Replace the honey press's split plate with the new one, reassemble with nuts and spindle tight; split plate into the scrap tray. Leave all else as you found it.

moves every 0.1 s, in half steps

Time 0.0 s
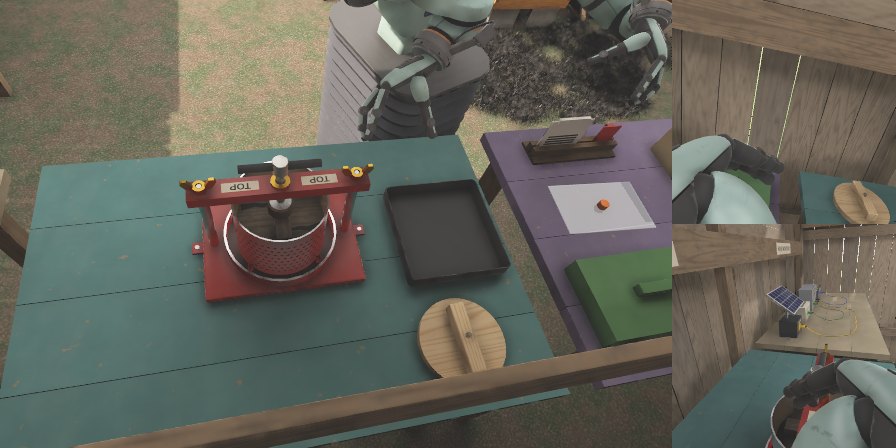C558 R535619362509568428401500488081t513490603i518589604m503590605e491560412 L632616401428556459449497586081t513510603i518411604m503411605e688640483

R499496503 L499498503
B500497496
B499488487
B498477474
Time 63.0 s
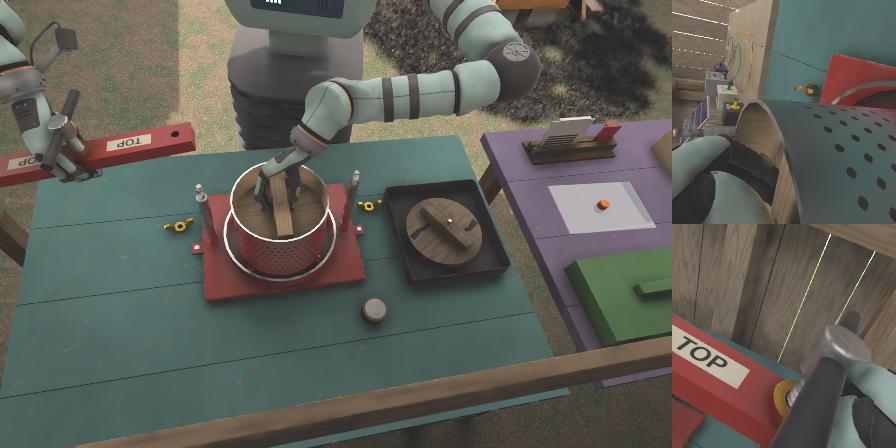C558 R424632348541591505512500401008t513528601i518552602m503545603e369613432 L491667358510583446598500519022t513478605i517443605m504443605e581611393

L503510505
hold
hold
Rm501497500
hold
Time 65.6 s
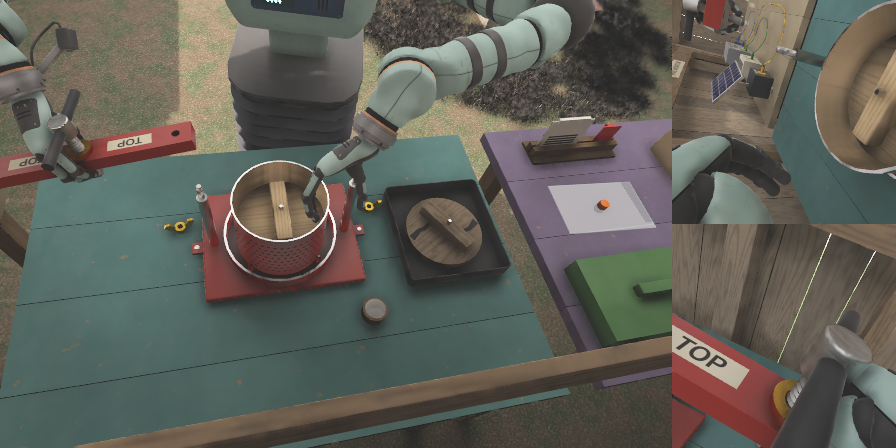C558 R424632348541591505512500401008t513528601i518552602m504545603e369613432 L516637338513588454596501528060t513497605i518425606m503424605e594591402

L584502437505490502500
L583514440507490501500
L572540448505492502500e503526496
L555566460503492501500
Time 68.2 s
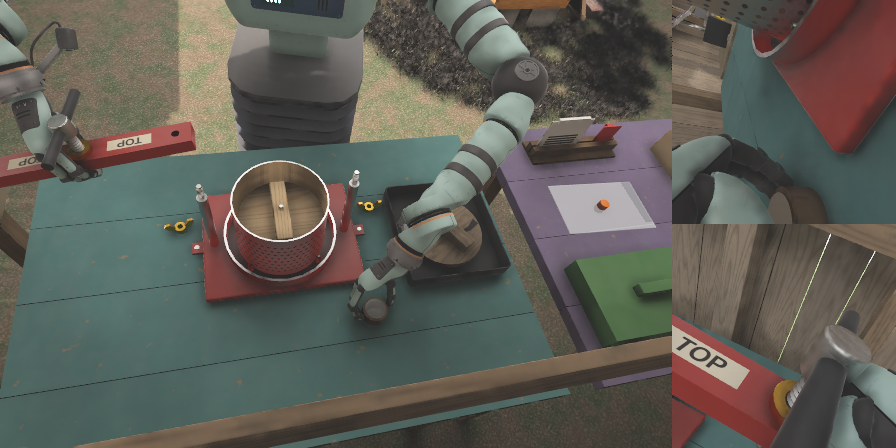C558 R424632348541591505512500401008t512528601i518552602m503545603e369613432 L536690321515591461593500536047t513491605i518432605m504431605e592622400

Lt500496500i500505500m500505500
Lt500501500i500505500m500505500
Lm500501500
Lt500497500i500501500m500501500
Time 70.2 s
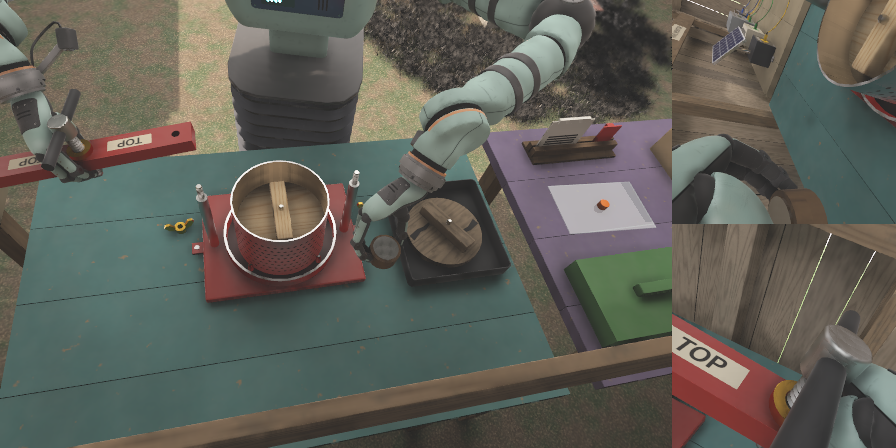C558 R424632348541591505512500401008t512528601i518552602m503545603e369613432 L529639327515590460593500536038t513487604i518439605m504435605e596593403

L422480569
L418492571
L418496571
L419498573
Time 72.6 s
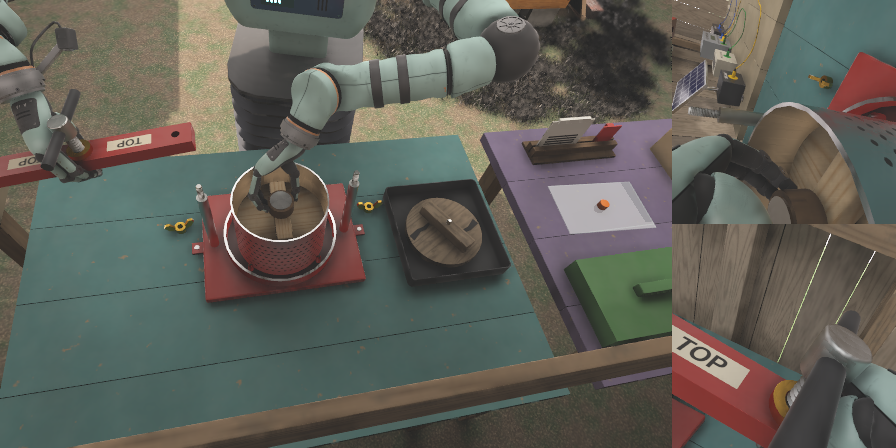C558 R424632348541591505512500401008t513528601i518552602m503545603e369613432 L491662358519589459593496536038t513487604i518439605m504435605e575599392

hold
hold
L502494503t502484498i499509499m500507499
L502492503t500495500i500503500m500502500
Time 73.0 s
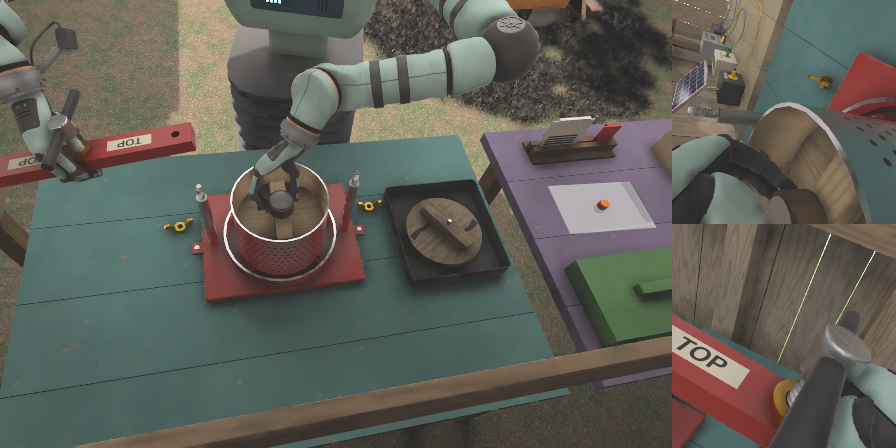C558 R424632348541591505512500401008t513528601i518552602m503545603e369613432 L490662358519589459593496536038t513488604i518439605m504435605e575599392

L502490503t500501500i500499500m500499500
L502488503m500499500
L503472505t500501500i500498500m500498500
L505452504t500502500i500498500m500498500
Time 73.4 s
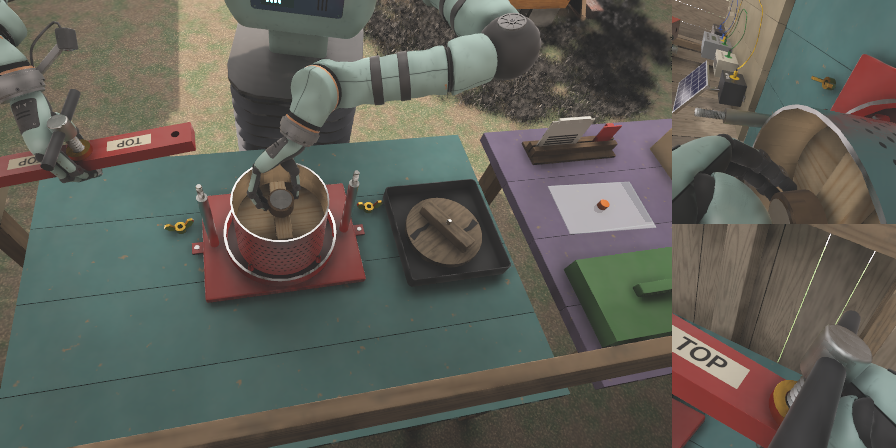C558 R424632348541591505512500401008t513528601i518552602m503545603e369613432 L490659358519589459593496536042t513490604i518437605m503434605e575597392

L510432506t500505500i500493500m500494500
L518416508t500507500i500489500m500492500
L530408508503492505500t500505500
L539412508506484510500
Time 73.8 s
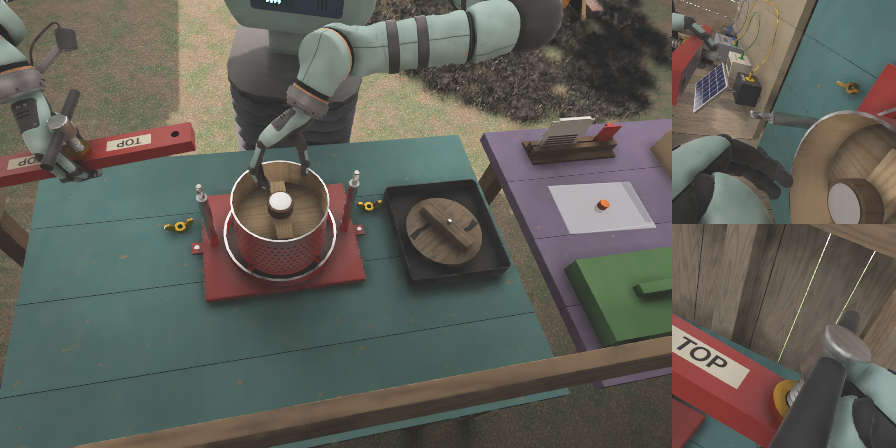C558 R424632348541591505512500401008t513528601i518552602m503545603e369613432 L494642359519590460592498538056t513495604i518427606m503426605e579587396

L542434506506478515500
L542460506508474518500
L541478507511472519500
L538484506511470519500
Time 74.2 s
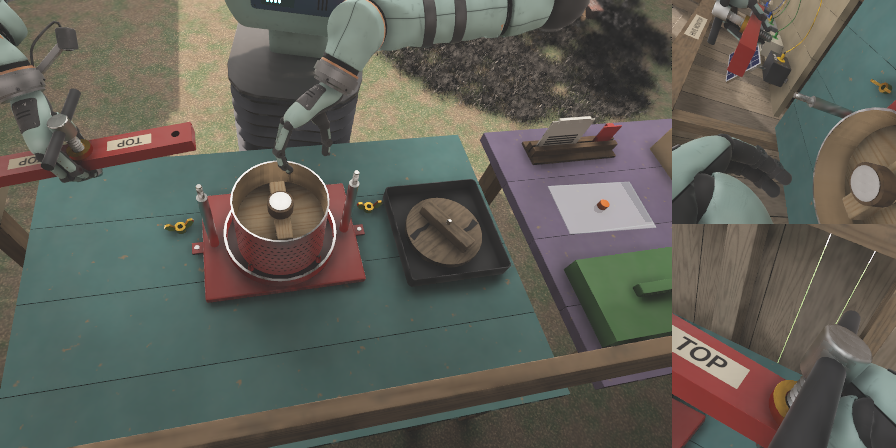C558 R424632348541591505512500401008t513528601i518552602m503545603e369613432 L502633360513594469583506555058t513496604i518426605m503425605e588582402

L537488505511470519500
L538492506511470519500
L536492507509470520500
R505488504 L536492507509470520500
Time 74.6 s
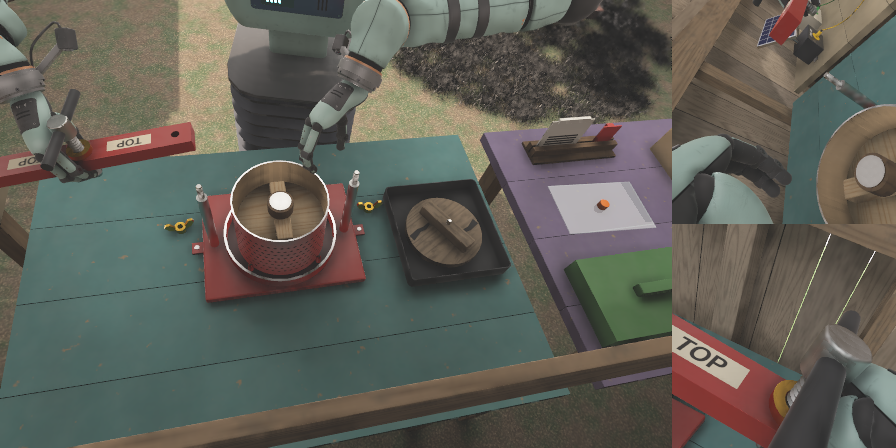C558 R424632348541591505512500401008t513528601i518552602m503545603e369613432 L509631361505598479567513573058t513496604i518426605m503425605e595582406

R519488505499500503500 L538492506510472517500
R539490508 L538492506510472517500
R566492511500502504500 L540492505509470520500
R590494514499502507500 L540494505509470520500
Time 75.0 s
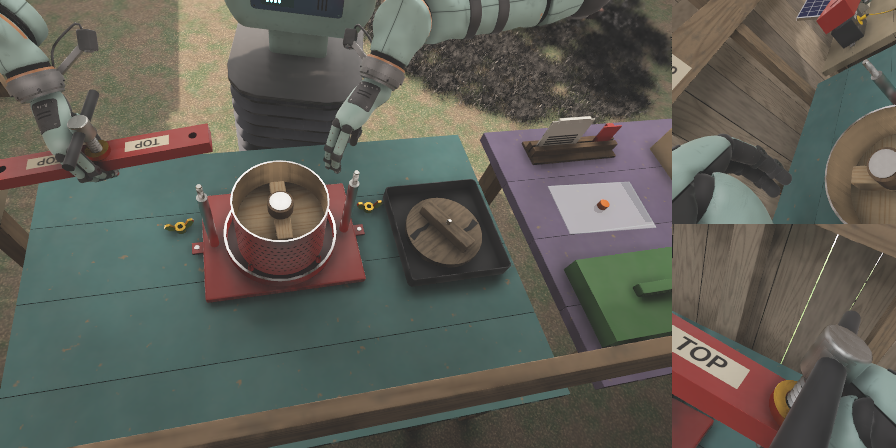C558 R432633349539592505512501401008t513528601i518552602m503545603e371613429 L517630362494599486547515587058t513496604i518426605m503425605e602582412

R605494515500502509500 L539494508511472519500
R610494516499502507500 L538492506511472519500
R610494516499502507500 L536492507509470520500
R610494516499502507500 L536492507509470520500
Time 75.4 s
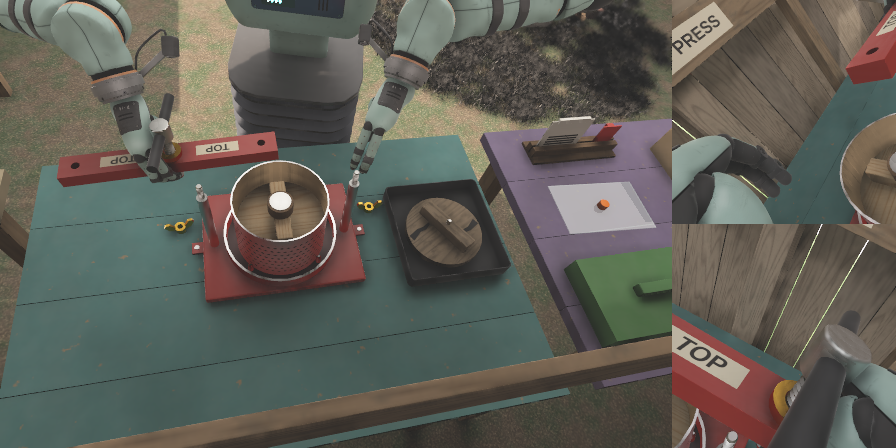C558 R455634351533594505510502400008t513528601i518552602m503545603e381612417 L524629362481598491524513596058t513496604i518426605m503425605e608583418

R606496516499502507500 L536492507511470519500e520494528
R598498516501500506500 L534494508511472519500
R584504515499500503500 L534494508510472517500
R571510515 L534492508510470517500
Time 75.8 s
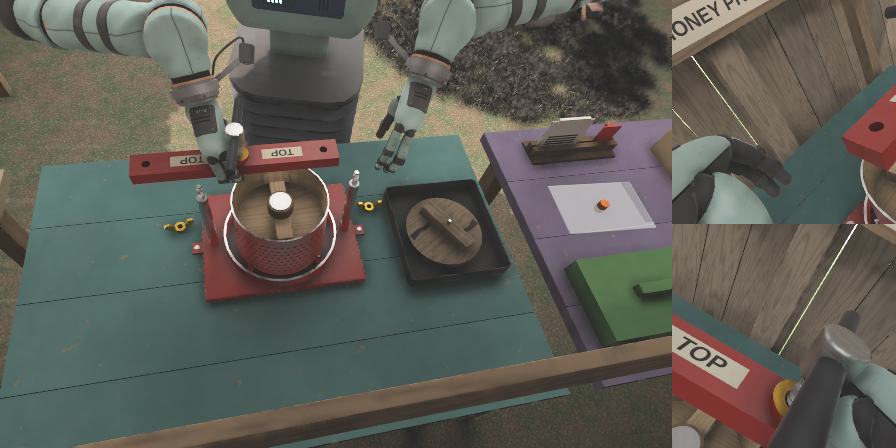C558 R477637354529596505509503400008t513528601i518552602m503545603e395610405 L532629363469595493500507600058t513496604i518426605m503425605e612582424

R556514514500500500500 L533492509509470520500
R546516513 L527494508508474518500
R539514512 L499502503506484510500
R529508511 L469510499
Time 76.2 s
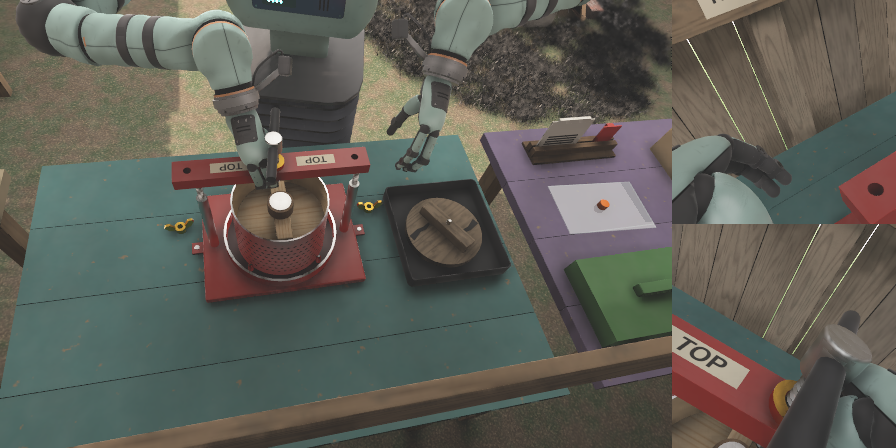C558 R489642356528596506509503400008t513528601i518552602m503545603e404613400 L536628364458591492482500598058t513496604i518426605m503425605e615583428

R513500507 L456516495
L451518495
L457516497
L465516499
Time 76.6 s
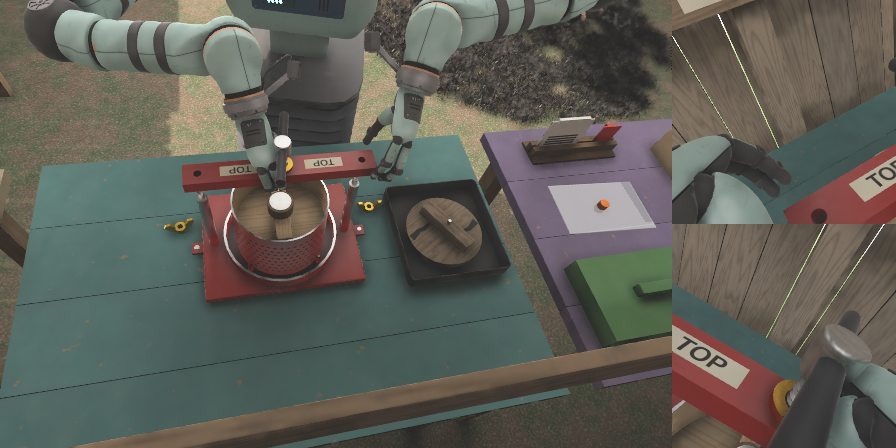C558 R490644357528596505509503400008t513528601i518552602m503545603e405614400 L527633362459591492481500598058t513496604i518426605m503425605e609584419

L476516502
L483514503
R499488503 L492506502
hold
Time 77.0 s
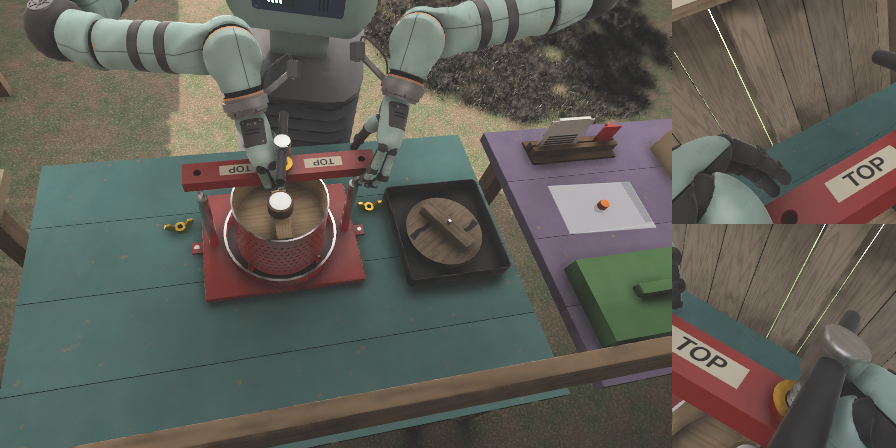C558 R490644357528596505509503400008t513528601i518552602m503545603e405614400 L523637361459591492481500598058t513496604i518426605m503425605e606585415

hold
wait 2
L497496504
R496488505 L496496505
L496496505
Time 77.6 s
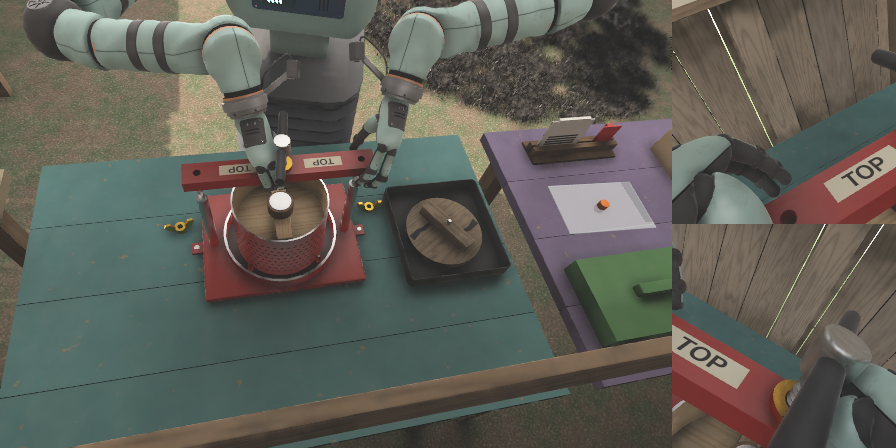C558 R490644357528596505509503400008t513528601i518552602m503545603e405613400 L523637361458591492481500598058t513496604i518426605m503425605e606585415

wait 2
R497488504
Lt500496500i499503500m500503500
Lt500494500i499505500m500505500
Lm500505500
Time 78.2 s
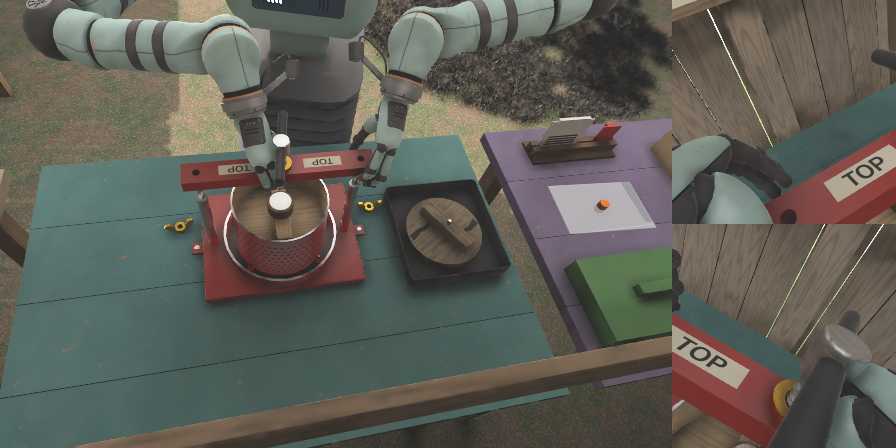C558 R490644357528596505509503400008t513528601i518552602m503545603e405613400 L523637361458591492481500598051t513492604i517429605m503429605e606585414

Lt500495500i500505500m500505500
Lt500495500i500505500m500505500
Li500505500m500505500
Lt500496500i500505500m500505500
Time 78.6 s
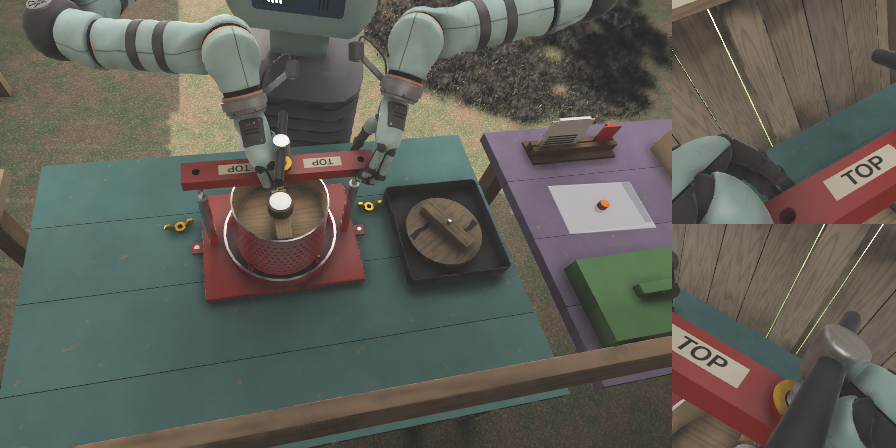C558 R490644357528596505509503400008t513528601i518552602m503545603e405613400 L523637361458591492481500598041t513488604i517435605m503434605e606585414

Lt500501500i500505500m500505500
Li500505500m500505500
Li500505500m500505500
Rt500526488m501498501 Li500505500m500506500
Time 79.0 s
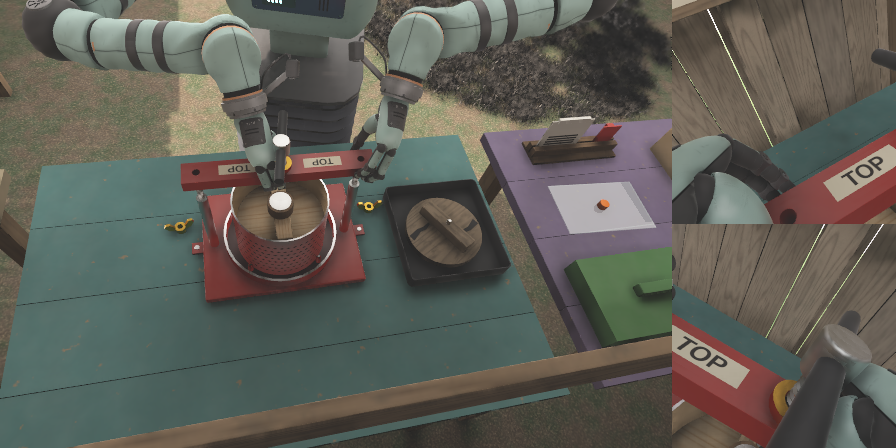C558 R490644357528596505509503400008t513528601i518552602m503545603e405613400 L523637361458591492481500598037t513490605i517440606m503440606e606585415

Li500506500m500506500
Lt500497500i500501500m500501500
Lt500487499i500505499m500502499
Lt501477496i500510497m500504498
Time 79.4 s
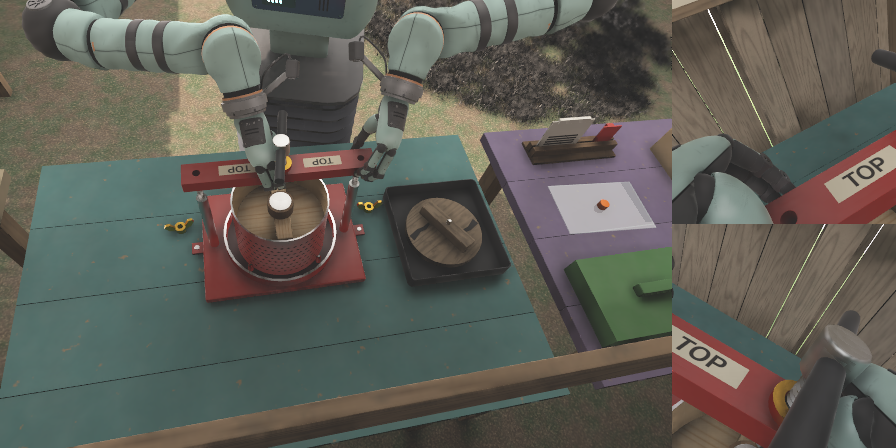C558 R490644357528596505509503400008t513528601i518552602m504545603e405613400 L523636361458591492481500598034t513489605i517442606m503442606e606585415

Lt502473494i500515495m500508497
hold
Lt502473493i499518494m501511496
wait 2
R497494504 L497502504
R497500502 L497506504
R497500502 L497508502
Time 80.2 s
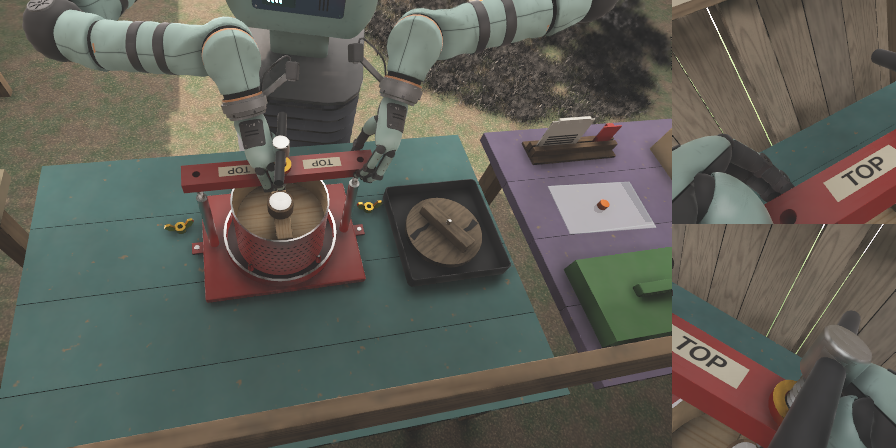C558 R490645357528596505509503400008t513528601i518552602m504545603e405614400 L523638361458591492481500598032t513487605i517443605m504442605e606586414

R497498502 L497508502
R497496504497502499500
hold
R498488505
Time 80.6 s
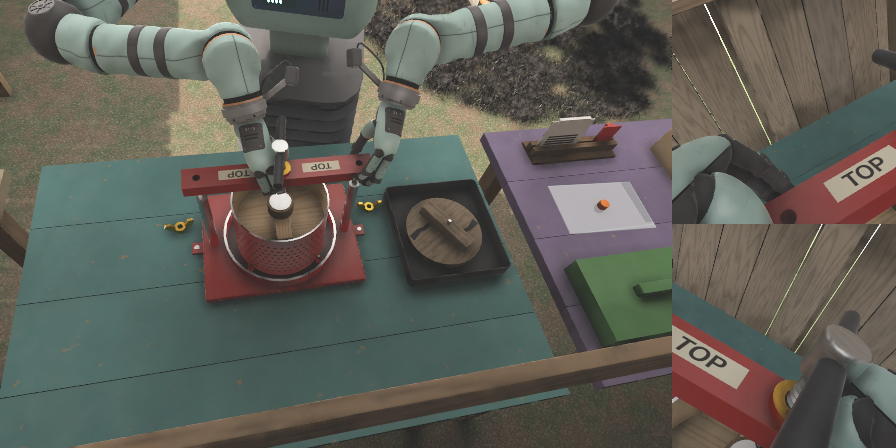C558 R490646356528596504508502400008t513528601i518552602m504545603e405615400 L522639361459591492481500598032t513487605i517443605m504442605e605587414

hold
hold
R497488504500500500500 L499498503
R497490504 L499500503501500502500
R497494504500500500500 L498502505
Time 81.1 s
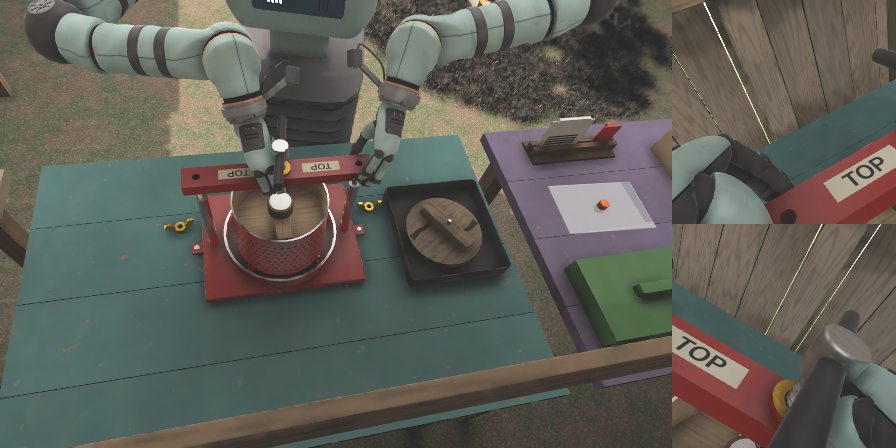C558 R490647357528596505508503400008t513528601i518552602m504545603e405615400 L522640361458590493481499598032t513487605i517443605m504442605e606587414

R497496504 L498504505
R497498504 L499506503
R497498504 L499506503
R497498504 L500506504
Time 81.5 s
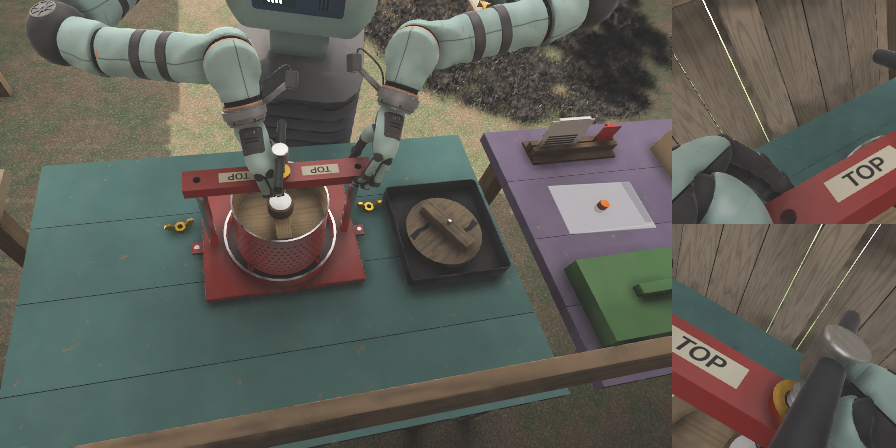C558 R490649357528596505508503400008t513528601i518552602m504545603e405616400 L522642361458590493481499598032t513487605i517443605m504442605e606588413

R497496504 L500504504
L500502504
R497490504
hold
hold
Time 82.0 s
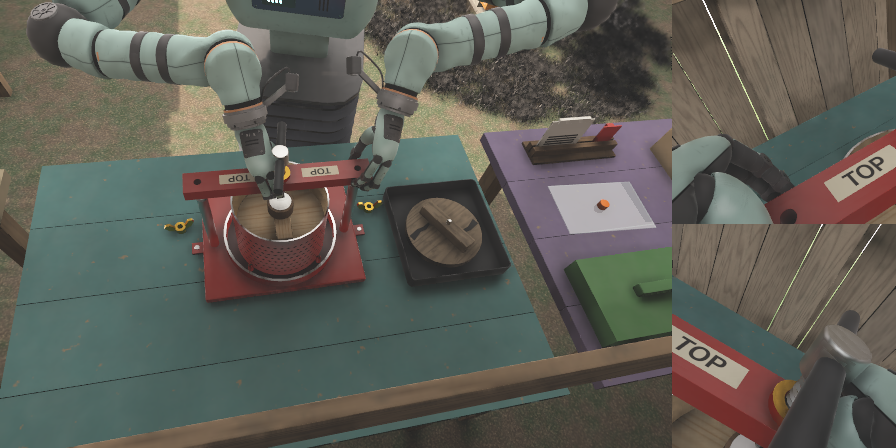C558 R490650357528596505508503400008t513528601i518552602m504545603e405617400 L522643361458590493481499598032t513487605i517443605m504442605e606589413

R497496504 L499502503
R497502504 L497510504
R499506503 L498514505
R499506503 L500514504
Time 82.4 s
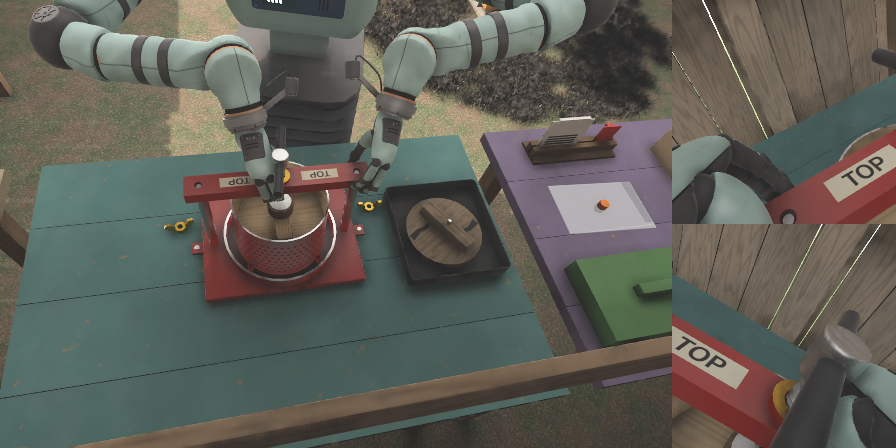C558 R490652357528596505508503400008t513528601i518552602m504545603e405619401 L522645361458590493481499598032t513487605i517443605m504442605e605590412

R498506505 L499514503
R498504505 L499512503
hold
hold
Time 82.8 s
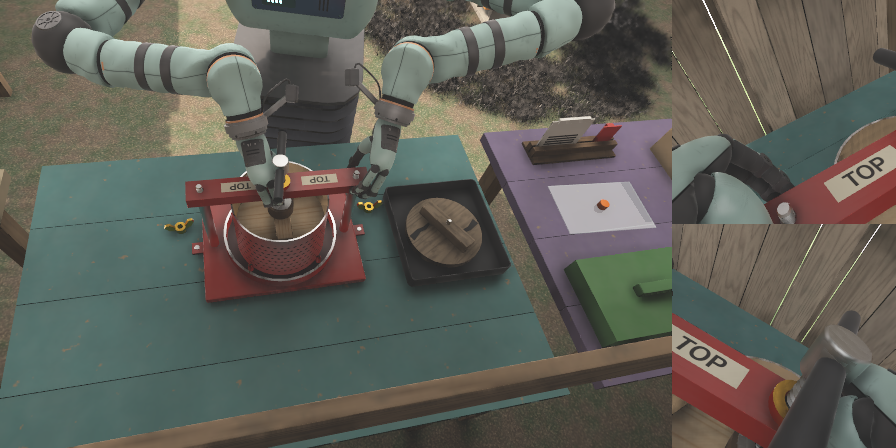C558 R490655357528596505508503400008t513528601i518552602m504545603e405621401 L522648361458590493481499598032t513487605i517443605m504442605e605592412

R497490504
hold
R499496503500500500500t500520492i499482492m500499501 Lt502480496i500513497m499508498
Rt500507498i499494498 Lt501493499i500504499m500503499
Rt500499500i499500500m500501500 Lt500501500i500499500m500499500
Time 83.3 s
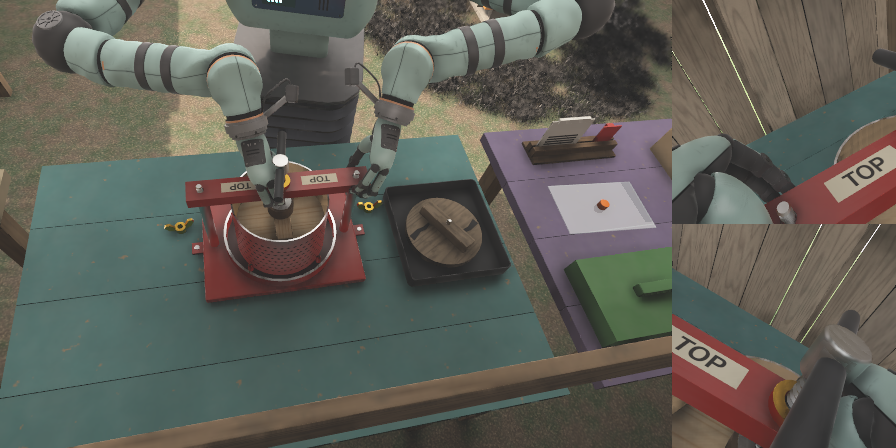C558 R490655357528596505508503400010t513527602i519553603m504545604e405621401 L522648361458590493481499598034t513488605i518442606m504442606e605592412

Rt500499500i499501500m500501500 L499498503t500501500m501499500
Rt500499500i500501500m500502500 Lt500501500i500498500m500498500
Rt500499500i500502500m500502500 Lt500502500i500498500m500498500
Rt500495500i500506501m500508500 Lt500504500i500493500m500493500
Rt500486502i500517502m500518500 Lt500508500i500488500m500488500
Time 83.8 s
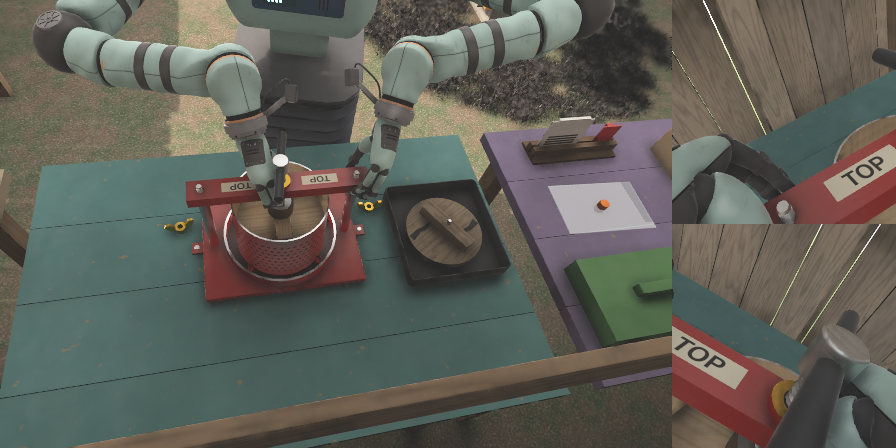C558 R490655357528596505508503400016t513524602i518556603m504549604e405621401 L522648361458590493481499598040t513491605i518438606m504438606e605592412

Rt500482502i500520502m500523501 Lt500504500
Rt500487502i500513501 Lt500501500
Ri500504500 Lt500498500
Ri500498500 Lt500498500
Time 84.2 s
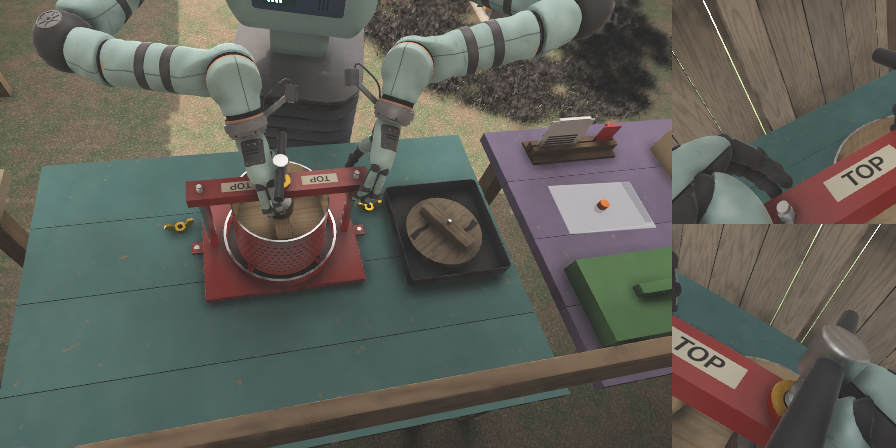C558 R490655357528596505508503400052t512507604i518574605m504571605e405621401 L522648361458590493481499598054t513495605i518428606m504428606e605592412

hold
hold
R497496504
R491490500 L502488503e499492503
R481484499 L505478504e501486506
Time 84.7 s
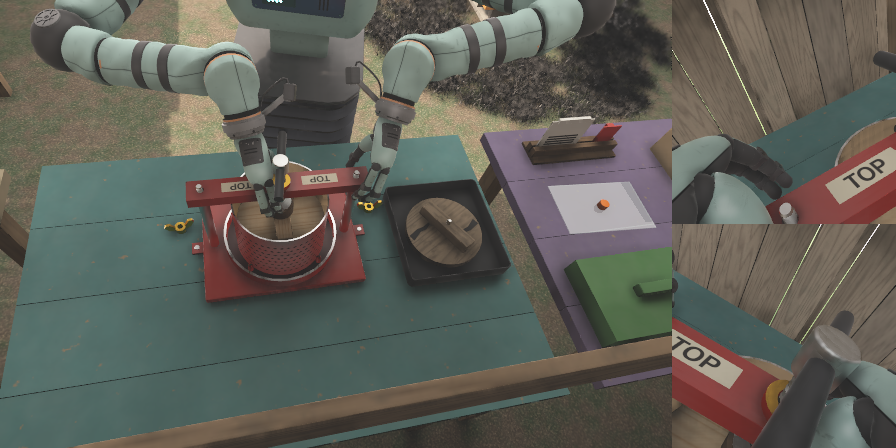C558 R488654356528596505508503400052t513507604i518572605m504572605e404620401 L523647361458590493481499598053t513493605i518428606m504428606e606591412

R471476498e482494508 L505474504e502484508
R464468497 L502470503
R453452494 L499462503
R440432490 L499452507499500498500
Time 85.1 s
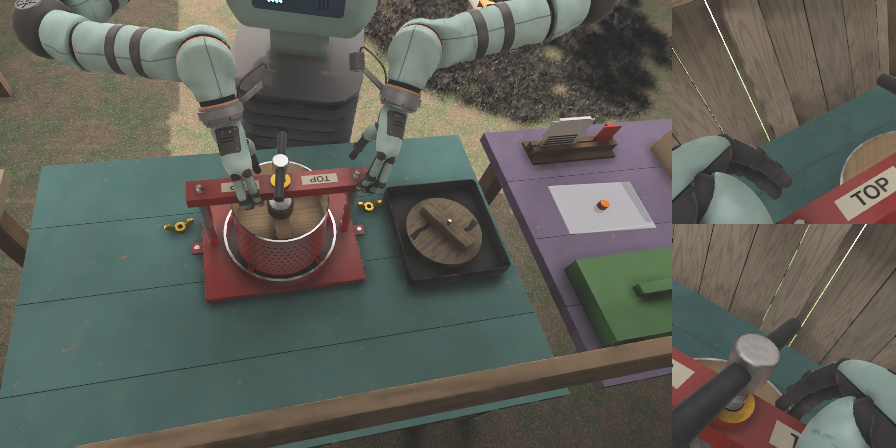C558 R479646355528596505508503400052t513507604i518572605m504572605e398617404 L523640362458590493481499598053t513493605i518428606m504428606e606587414

R426434495499498503500 L514462529500502488500
R417442503498496505500 L533476550503502480500
R408462512498494508500 L543492561505502476500
R402486521498492513500 L544510562504504475500
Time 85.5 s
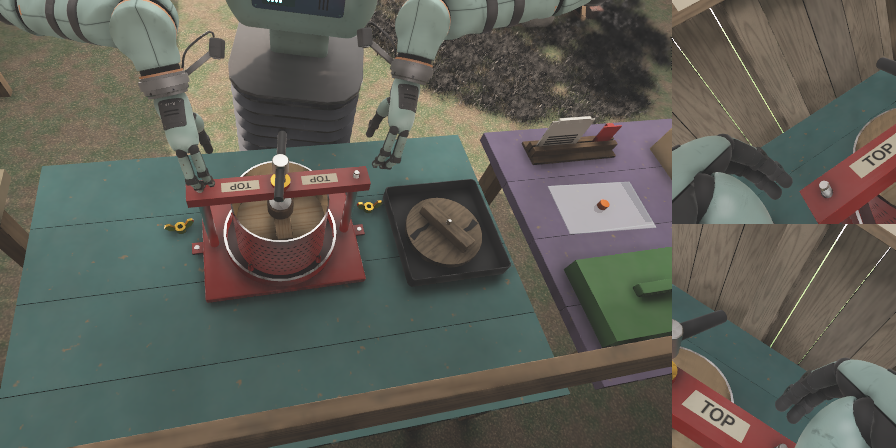C558 R460636356523597504511501401052t513507604i518572605m504572605e386609412 L531637372471596495483500599053t513493605i518428606m504428606e609582420

R400502522497492515500 L534538552504504475500
R407516522495492516500 L521562537505502476500
R433550519497492515500 L508576523503502480500
R461582517496492514500 L501582513503502485500
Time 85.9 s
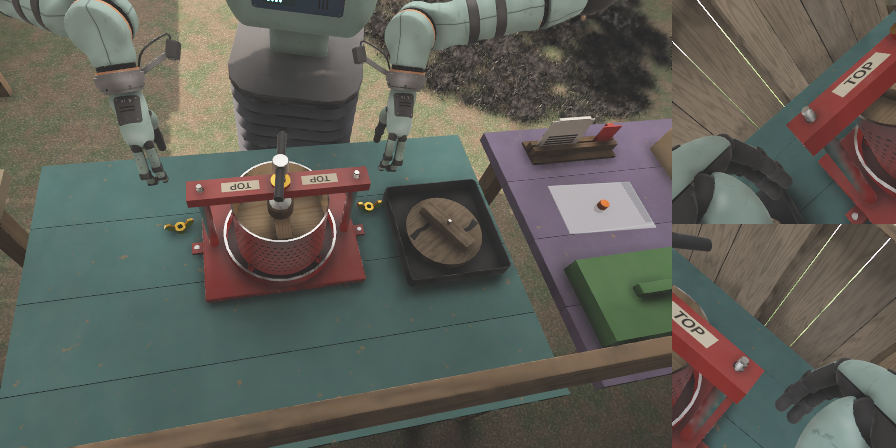C558 R443644360512599502518500402052t513507604i518572605m504572605e374609425 L535651379486599497485501599053t513493605i518428606m504428606e609585418

R485596513498492513500 L499582510504500486500e471538452
R498600513498492513500e503528501 L499580510501500486500e467538454
R502598512497494511500e506562503 L497574511500502488500
R502592515496494509500 L498566513501502490500
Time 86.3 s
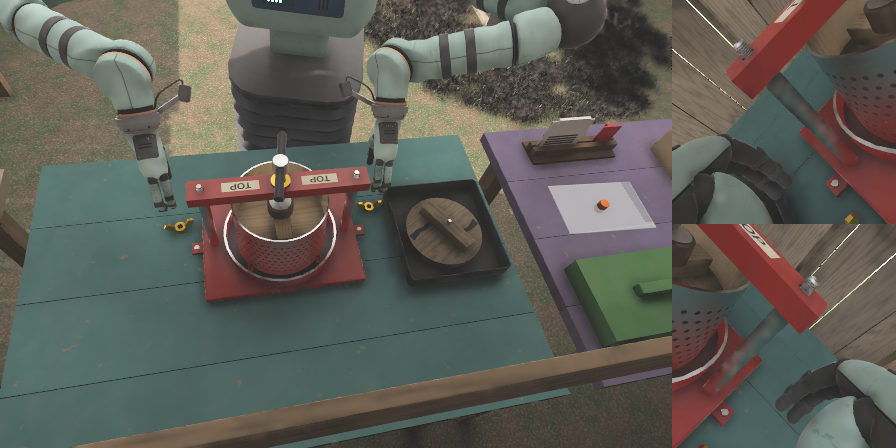C558 R441667362503600501523500403052t513507604i518572605m504572605e373620427 L535669381496600499486500599053t513493605i518428606m504428606e603594408

R500572512497496506500 L499550510501500490500
R500548509498498505500 L498532505501500493500
R503524505499498503500 L500516504
hold
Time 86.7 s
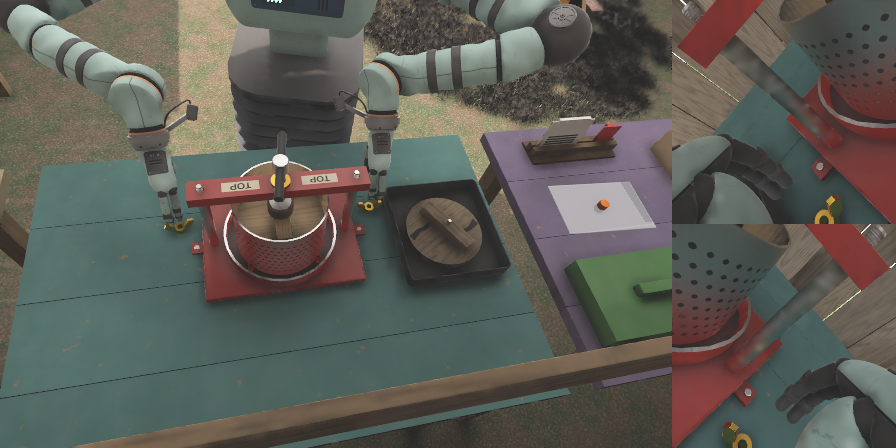C558 R441676364500600500525500403052t513507604i518572605m504572605e374628429 L535676382500600500486500599053t513493605i518428606m504428606e599600405

hold
hold
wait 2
R500498500 L500498500
L502498499
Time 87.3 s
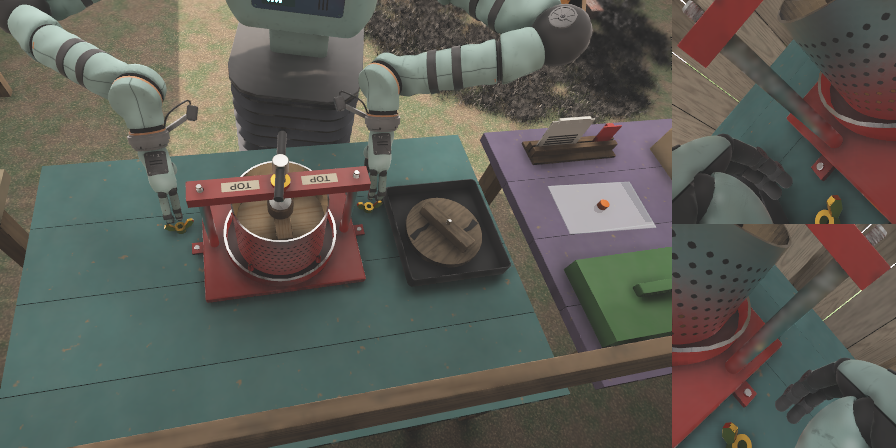C558 R441676363500600500525500403052t513507604i518572605m504572605e374628429 L535676382500600500486500599053t513493605i518428606m504428606e599600405

hold
R501496502
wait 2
R502514492t500505500i500495500m500495500 L501514493t500495500i500505500m500505500
R505532484500502500500 L503532485t500490500i500510500
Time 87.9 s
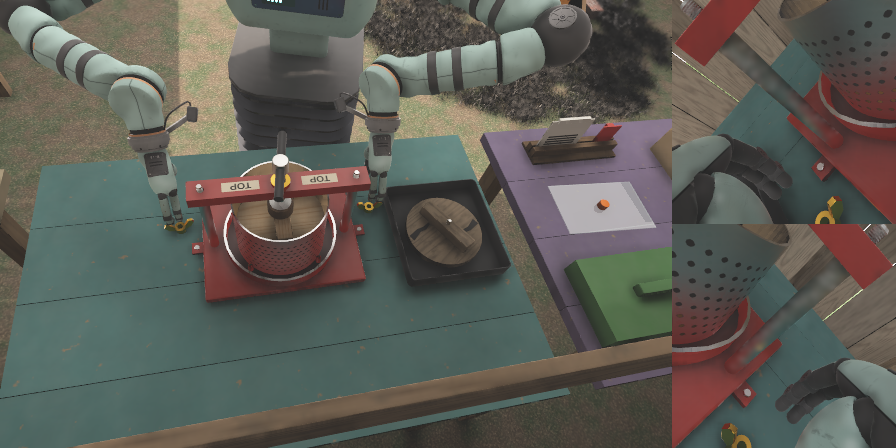C558 R441678363500600500525500403051t513508605i518571605m504571605e375629428 L535677381500600500486500599051t513493605i518429606m504429606e599601404

R505542484t500505500i500495500 L505542484t500496500m500505500
R504542486t500504500i500495500m500495500 L504540486t500496500i500505500m500506500
R502534492t500504500i500495500 L502534495t500501500m500501500
R502528499t500504500m500496500 L500528500t500493499i500505499m500502499
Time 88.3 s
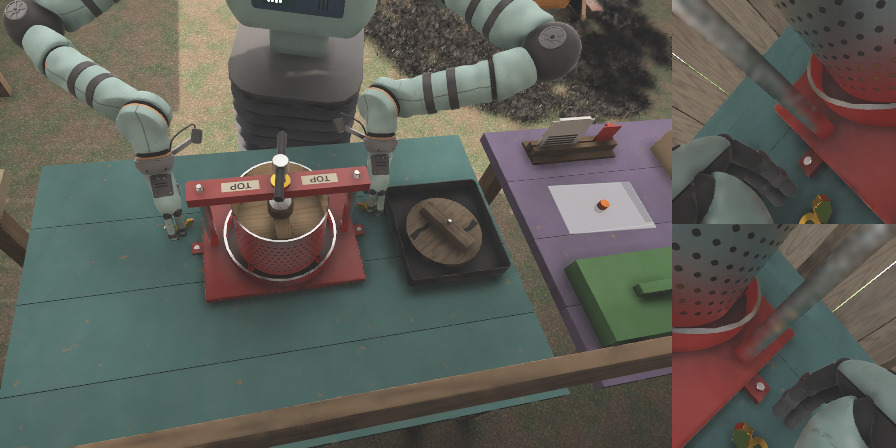C558 R442687359500600500524500403039t513513605i518564605m504565605e378635427 L536686377500600500486500599038t513487605i518437606m504435606e599608403

R499524503t500504500i500497500m500499500 L501524502t500499500i500501500m500503500
R499520503t501515497i499491498m500495499 L501522502t500496499i500503499m500503499e495512496
R501510502t500502500i500498500m500499500 L499512503t501489498i500506499m500506499
Rt500498500i500502500 Lt500499500i500498500m500501500
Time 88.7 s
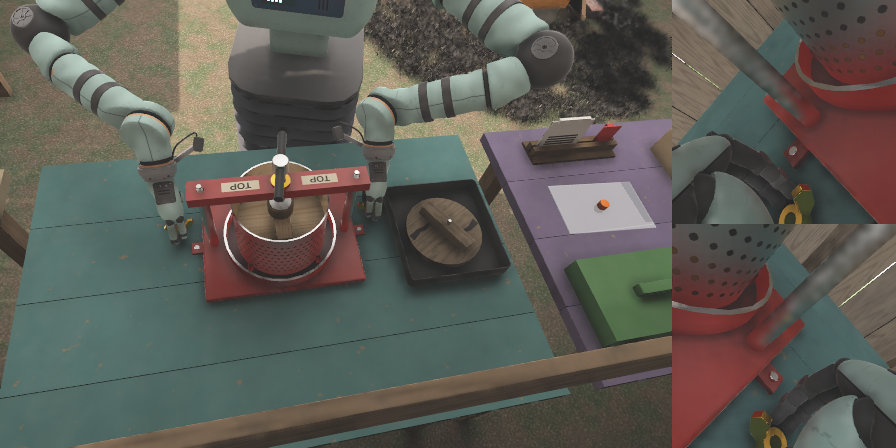C558 R442692359500600500524500403024t513523603i518557604m504561604e378638428 L536691377500600500486500599029t513481604i517442605m504438605e598611403

Ri500505501
Rt500495501 Lt499505501
Rt500501500i500498500m500498500 Lt500499500i500503500m500502500
Rt500505500i500495500m500496500 Lt500496500m500505500
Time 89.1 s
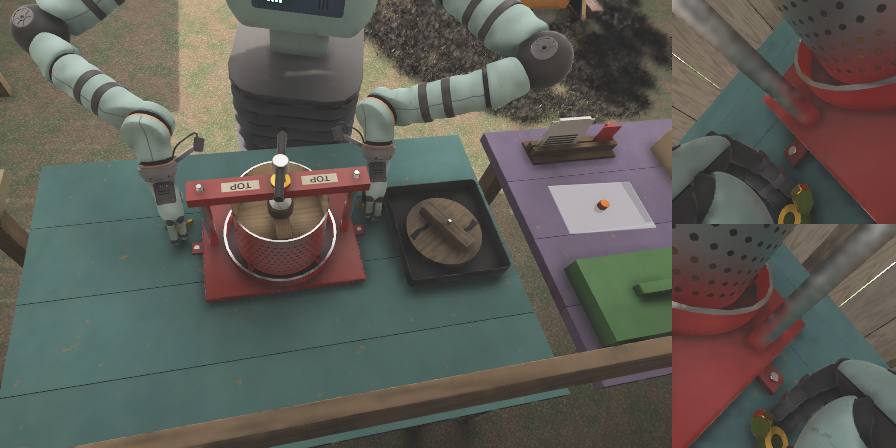C558 R442692359500600500524500403032t513517604i518562605m504562605e378638428 L536691378500600500486500599031t513482604i518439605m504439605e598611403

Li500505500
Ri500496500m500496500 Lt500496500i500504500m499505500
Rt500504500i500495500m500496500 Lt500497500i500504500m499505500
Rm500496500 Lt500497500i500505500m500505500
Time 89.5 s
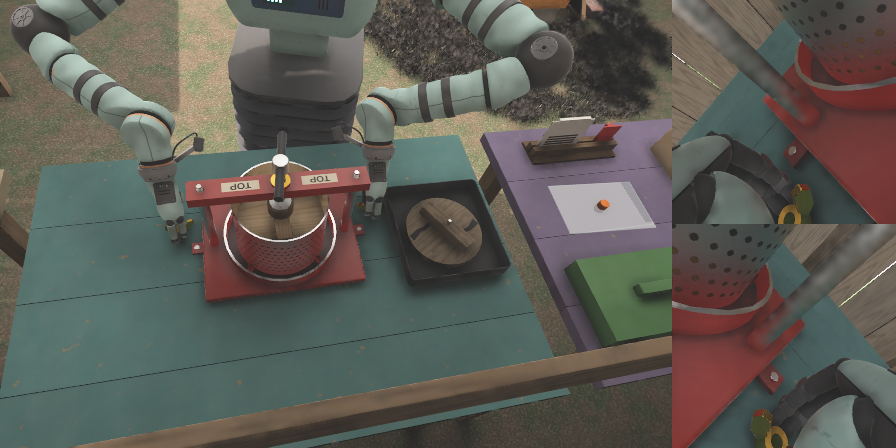C558 R442692359500600500524500403022t513522604i518556605m504557605e378638428 L536691378500600500486500599020t513477604i517445605m503445605e598611403

Rt500504500i500495500m500496500 Lt500497500i500505500m500505500
Rt500504500i500495500m500496500 Lt500497500i500505500m500505500
Rt500504500i500495500m500496500 Lt499501500i500505500m500500499
Rt500499500i500501500m500496500 Li500505500m500499500
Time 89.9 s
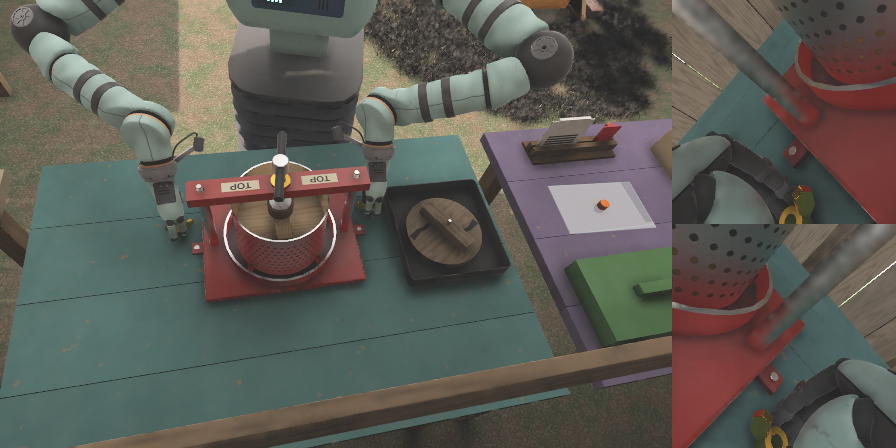C558 R442692359500600500524500403015t513524605i518551606m504552605e378638428 L536691378500600500486500599015t513477605i518450606m503449606e598611403

Rt500505499i500497499m500500499 Lt500496499i500502499m500502499
Rt501512496i499493497m500498498 Lt501488497i500504498m500505499
Rt501519494i499489496m500497498 Lt501487497
Ri499489496m500495498 Lt501490498
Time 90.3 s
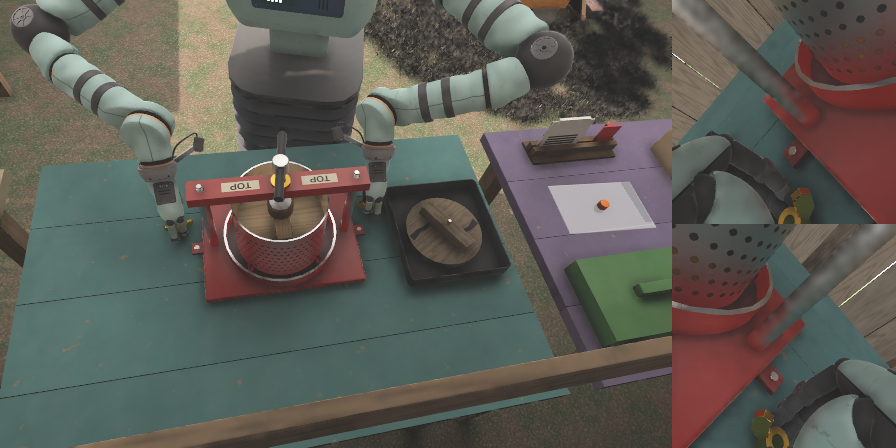C558 R442692359500600500524500403013t513526604i517551605m504552604e378638428 L536691377500600500486500599012t513475604i518452605m503449605e598611403

R501496502 L501494502t501490497i500505498m501505498
R501484502i500489496 L501484502t501489497i499506498m501506498
R501468502 L501470502500502500500
R499448503 L501450502t500489497i499506498m500507497
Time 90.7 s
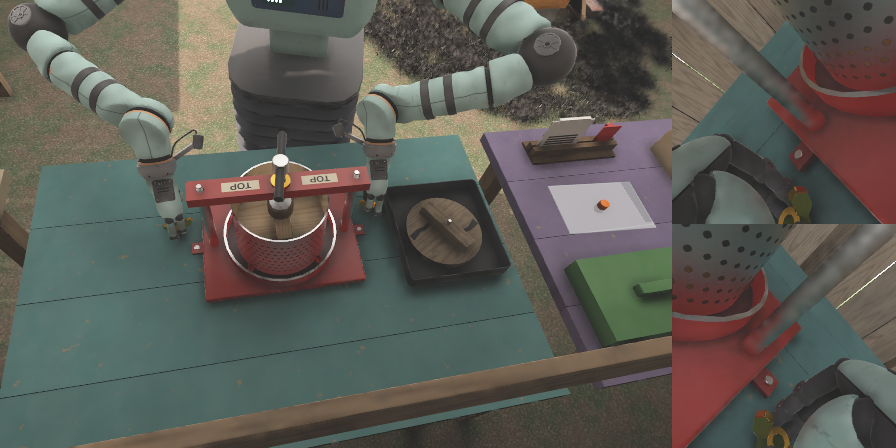C558 R442689359500600500524500403012t513527604i518550605m504552605e378636428 L536688377500600500487500599011t514474604i518452605m503448606e598609403

R499428503500498500500 L499430503500502500500
R499410503500496500500 L499410503500504500500
R502396503500494500500 L498396501500506500500t500487496i500506498m501508497e517424522
R502390503500492500500 L499392503500508500500t501485495i500507497e516424528
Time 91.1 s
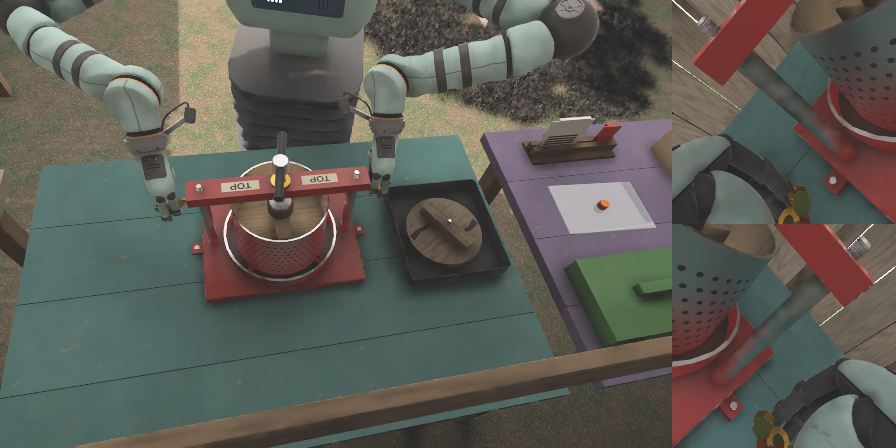C558 R442670359500600500527500404012t513527604i518550605m504552605e375626426 L536670377500600500490500599010t514474604i518453605m503449606e602596407

R501390502501492502500e497462495 L501392502500508500500t501484494i499508496m501509496e515430535
R501388502500494500500e499436489 L501392502500506500500i499508497
R503396501500494500500 L497396499502506499500t501484495m501510496
R518400492500494500500 L484402484502508499500
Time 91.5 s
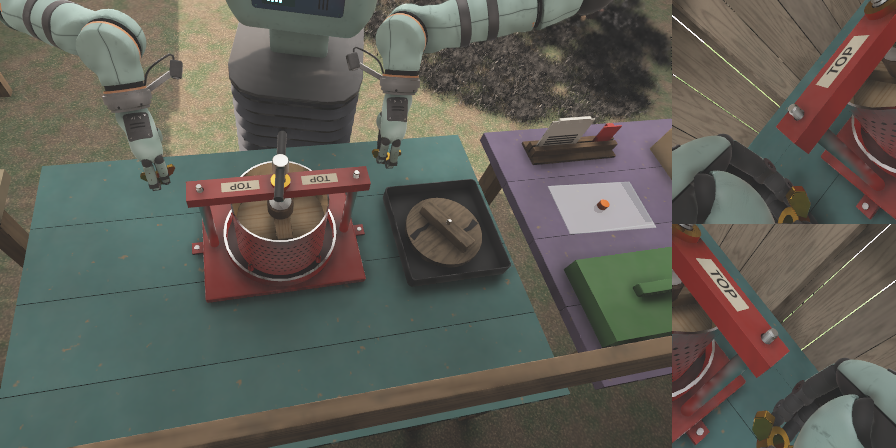C558 R442647359500600500532500405012t513527604i518550605m504552605e374612424 L535647377500600500495500600010t514473604i518453604m503449606e605582415

R539414480500492500500 L469416465500508500500
R565450468500492500500 L452450447500508500500
R580484462500492500500 L441484437500506500500
R565506468 L453508449498504501500
